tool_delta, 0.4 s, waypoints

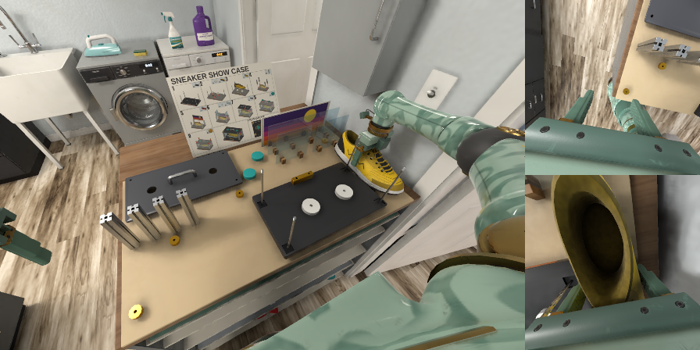R 374 502 548, 0 100 0, 89 0 45, 81. L -377 314 103, 1 100 0, 90 -1 44, 66. Base. Head -26 47. Camera 1414, 0 73 68, 100 0 0

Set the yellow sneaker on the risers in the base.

R421497363500500500490 L500500500 B500500500 E500500
